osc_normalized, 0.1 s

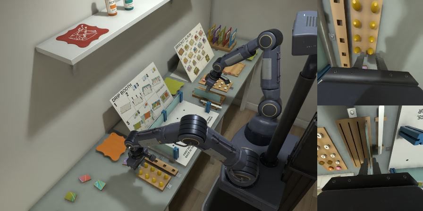R 450 -303 76, 26 0 -97, 0 100 0, 13. L 498 384 51, 0 0 -100, 0 100 0, 34. Base. Camera 12 834 1097, 43 -58 -69, -83 -55 -6

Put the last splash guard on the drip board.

[-0.001, 0.002, -0.039, 0.000, 0.000, 0.000, 0.77, 0.000, 0.000, 0.000, 0.000, 0.000, 0.000, 0.37, 0.000, 0.000, 0.000]
